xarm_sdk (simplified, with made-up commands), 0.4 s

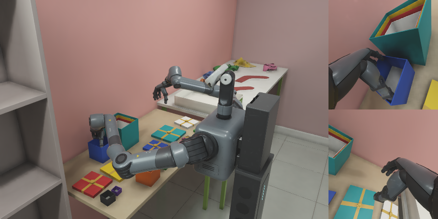R 580 -299 993, 0 0 -100, 97 -24 0, 69, tips 17 4 123, 27 89 125, 6 90 124, -16 90 121. L 719 116 846, 3 -2 -100, -78 63 -3, 72, tips 15 16 120, 29 -101 123, 6 -44 75, -13 -40 67. Base. Camera -346 1114 1698, 49 -77 -42, -84 -54 1
right.set_servo_cartesian([580.3, -298.7, 992.6, -179.9, -0.2, 76.0])
right.set_gripper_position(611)
right.move_thumb(16.6, 4.0, 123.3)
right.move_index(27.4, 89.3, 124.7)
right.move_middle(5.6, 89.8, 124.2)
right.move_ring(-16.5, 90.2, 121.1)
left.set_servo_cartesian([718.6, 116.3, 845.6, -178.1, -0.1, -128.7])
left.set_gripper_position(635)
left.move_thumb(14.8, 15.7, 120.3)
left.move_index(28.6, -101.2, 123.3)
left.move_middle(5.6, -44.0, 75.1)
left.move_ring(-13.1, -40.4, 66.9)
base.move(0.0, 0.0, 0.0)

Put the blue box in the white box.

right.set_servo_cartesian([580.4, -298.8, 992.6, -179.9, -0.2, 76.0])
right.set_gripper_position(614)
right.move_thumb(16.7, 3.7, 123.3)
right.move_index(27.6, 89.4, 124.7)
right.move_middle(5.6, 90.0, 124.2)
right.move_ring(-16.5, 89.6, 121.1)
left.set_servo_cartesian([718.5, 116.4, 845.5, -178.1, -0.1, -128.7])
left.set_gripper_position(818)
left.move_thumb(12.8, 32.4, 111.7)
left.move_index(29.7, -114.1, 119.3)
left.move_middle(5.6, -44.0, 75.4)
left.move_ring(-13.1, -40.4, 67.4)
